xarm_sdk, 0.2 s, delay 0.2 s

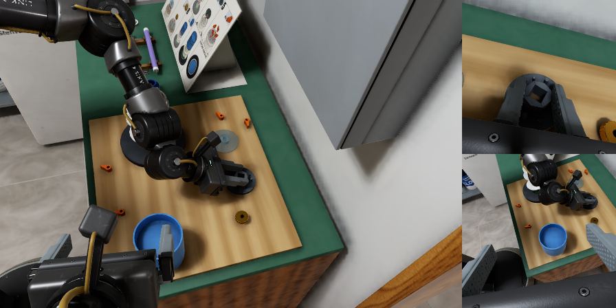R 453 -133 390, 2 76 -65, 100 0 3, 110. L 675 162 45, 83 13 -54, 16 -99 0, 31. Camera 541 -329 837, 12 57 -81, 99 -12 6
right.set_servo_cartesian([453.1, -132.7, 390.4, 177.7, -49.7, 91.6])
right.set_gripper_position(850)
left.set_servo_cartesian([675.1, 162.3, 44.5, 179.8, -57.1, 9.1])
left.set_gripper_position(241)

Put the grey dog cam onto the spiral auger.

left.set_servo_cartesian([674.6, 162.1, 80.0, 179.8, -57.0, 6.4])
left.set_gripper_position(11)
